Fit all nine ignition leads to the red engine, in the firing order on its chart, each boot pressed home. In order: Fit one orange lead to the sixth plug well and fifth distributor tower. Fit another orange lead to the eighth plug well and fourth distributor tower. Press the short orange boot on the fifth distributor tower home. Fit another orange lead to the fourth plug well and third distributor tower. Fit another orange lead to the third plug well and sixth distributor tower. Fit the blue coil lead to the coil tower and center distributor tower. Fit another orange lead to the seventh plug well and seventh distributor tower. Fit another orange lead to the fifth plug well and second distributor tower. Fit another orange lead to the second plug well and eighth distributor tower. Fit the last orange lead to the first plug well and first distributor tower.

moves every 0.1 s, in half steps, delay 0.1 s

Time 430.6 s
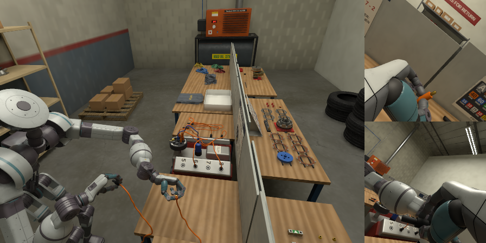C531 R400710435552568552546426549012t521544652i535576655m509576654e293778370 L483724416532534412406500466000t524452632i526424635m509444579e392715557

hold
hold
hold
hold
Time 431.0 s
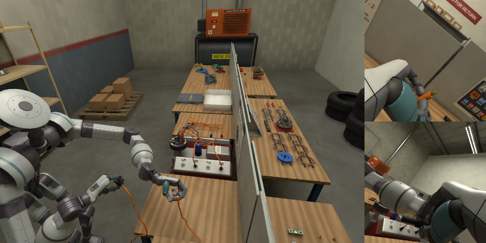C531 R402711435551568553547427549012t521544652i535576655m509576654e294778370 L485725416532534412406500466000t524452632i526424635m509444579e393715557

hold
hold
hold
hold
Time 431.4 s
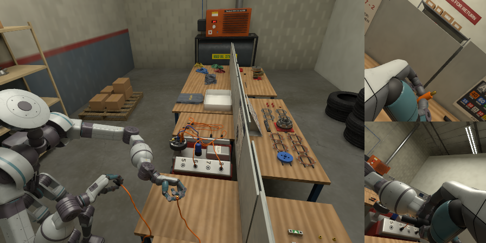C531 R402711435551568552547427549012t521544652i535576655m509576654e294778370 L484725416532534412406500466000t524452632i526424635m509444579e393715557

hold
hold
hold
hold
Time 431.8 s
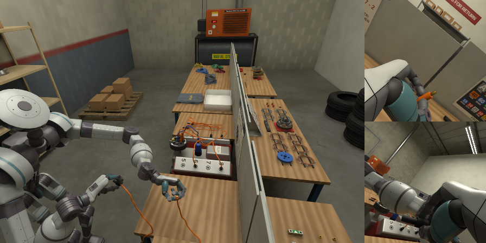C531 R401711435551568552547427549012t521544652i535576655m509576654e294778370 L484725416532534412406500466000t524452632i526424635m509444579e393715557

hold
hold
hold
hold
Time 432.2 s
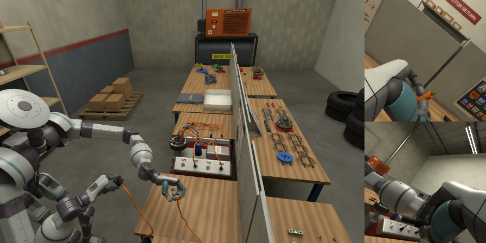C531 R402711435551568552547427549012t521544652i535576655m509576654e294778370 L484725416532534412406500466000t524452632i526424635m509444579e393715557

hold
hold
hold
hold
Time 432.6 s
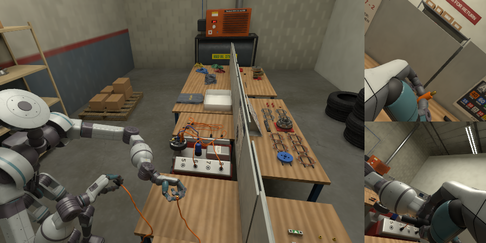C531 R402711435551568552547427549012t521544652i535576655m509576654e294778370 L484725416532534412406500466000t524452632i526424635m509444579e393715557

hold
hold
hold
hold
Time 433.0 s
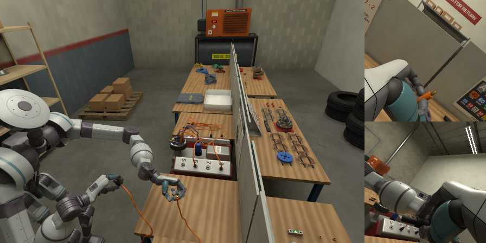C531 R402711435551568552547427549012t521544652i535576655m509576654e294778370 L484725416532534412406500466000t524452632i526424635m509444579e393715557

hold
hold
hold
hold
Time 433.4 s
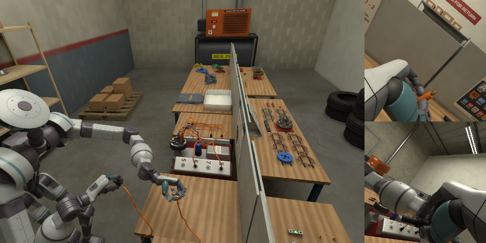C531 R402711435551568552547427549012t521544652i535576655m509576654e294778370 L484725416532534412406500466000t524452632i526424635m509444579e393715557

hold
hold
hold
hold
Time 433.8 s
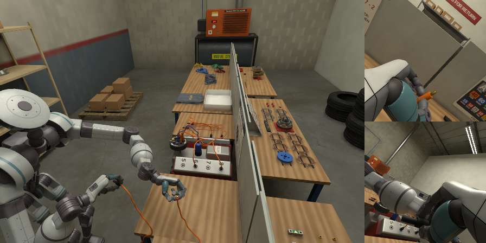C531 R402711435551568552547427549012t521544652i535576655m509576654e294778370 L484725416532534412406500466000t524452632i526424635m509444579e393715557

hold
hold
hold
hold
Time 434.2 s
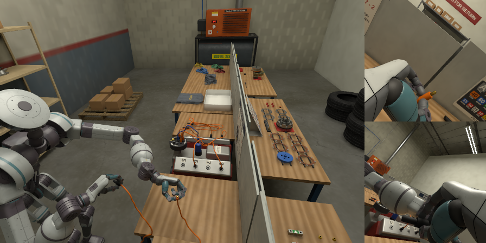C531 R402711435551568552547427549012t521544652i535576655m509576654e294778370 L484725416532534412406500466000t524452632i526424635m509444579e393715557

hold
hold
hold
hold
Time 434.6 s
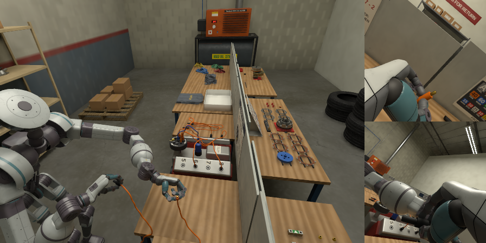C531 R402711435551568552547427549012t521544652i535576655m509576654e294778370 L484725416532534412406500466000t524452632i526424635m509444579e393715557

hold
hold
hold
hold
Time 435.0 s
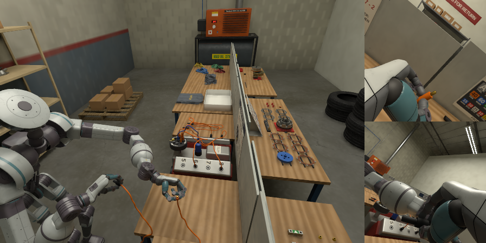C531 R402711435551568552547427549012t521544652i535576655m509576654e294778370 L484725416532534412406500466000t524452632i526424635m509444579e393715557

hold
hold
hold
hold
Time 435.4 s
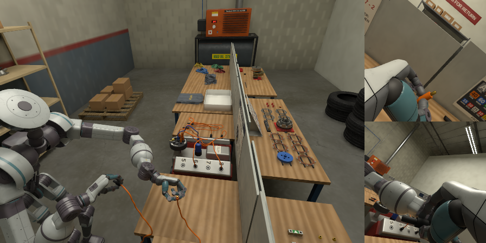C531 R402711435551568552547427549012t521544652i535576655m509576654e294778370 L484725416532534412406500466000t524452632i526424635m509444579e393715557

hold
hold
hold
hold
